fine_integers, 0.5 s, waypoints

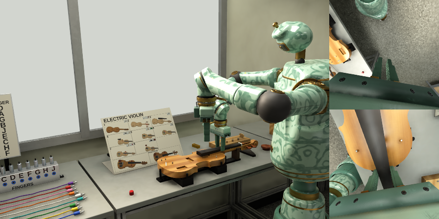R 381 -191 95, 0 1 -100, 65 -76 0, 33. L 419 300 314, 0 0 -100, -7 100 0, 13. Base. Camera 348 1404 684, 19 -95 -23, -98 -19 -3
38103,-19106,9466,-29449,-10788,-58,3255,41891,29987,31426,1108,-31352,16,1300,0,0,0

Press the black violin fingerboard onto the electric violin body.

38074,-19136,8360,-29504,-10750,-78,2256,41949,29969,31388,966,-31314,24,1300,18,-9,8
